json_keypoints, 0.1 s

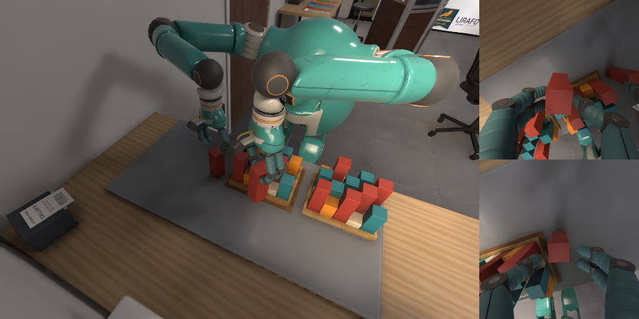R 481 -157 919, 0 1 -100, -21 -98 -1, 54, tips 0 -36 145, 12 35 147, -12 35 146. L 571 38 1004, 1 0 -100, -47 -88 0, 33, tips 0 25 145, 12 -25 146, -12 -25 146. Base. Camera 900 151 1406, -61 -31 -73, -48 88 2
{"right": {"points": [480.2, -157.9, 1038.8, 488.4, -120.8, 919.1, 472.7, -193.1, 918.4], "thumb": [0.0, -36.2, 145.3], "index": [11.5, 34.9, 146.5], "middle": [-11.5, 34.9, 146.2]}, "left": {"points": [570.1, 37.3, 1124.1, 558.3, 14.5, 1004.0, 583.2, 60.8, 1004.2], "thumb": [0.0, 25.1, 144.9], "index": [11.5, -24.5, 146.5], "middle": [-11.5, -24.5, 146.1]}, "base": [0.0, 0.0, 0.000]}

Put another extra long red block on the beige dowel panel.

{"right": {"points": [480.1, -158.0, 1038.1, 488.3, -120.7, 918.5, 472.6, -193.2, 917.8], "thumb": [0.0, -36.5, 145.3], "index": [11.5, 35.2, 146.6], "middle": [-11.5, 35.2, 146.2]}, "left": {"points": [527.5, 46.9, 1150.0, 520.6, 30.5, 1029.8, 534.3, 65.8, 1030.1], "thumb": [0.0, 8.9, 139.3], "index": [11.5, -11.4, 142.6], "middle": [-11.5, -11.5, 142.3]}}
